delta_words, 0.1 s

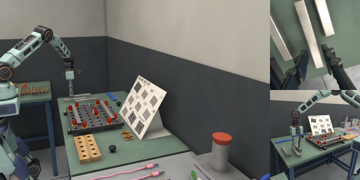R -514 581 1839, 0 100 -1, 26 -1 -96, 33. Base. Camera 1454, 0 29 96, 100 1 0

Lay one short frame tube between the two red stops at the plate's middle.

R left 1 down 8 away 4 tipaway 1 ccw 2
